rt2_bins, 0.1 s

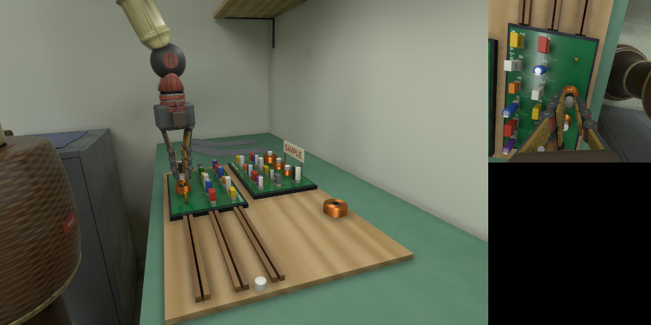R 459 88 87, 0 0 -100, -95 -31 0, 15. Camera 511 -604 325, 16 94 -31, 98 -18 -4

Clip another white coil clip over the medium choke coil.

0 128 128 126 128 128 128 255
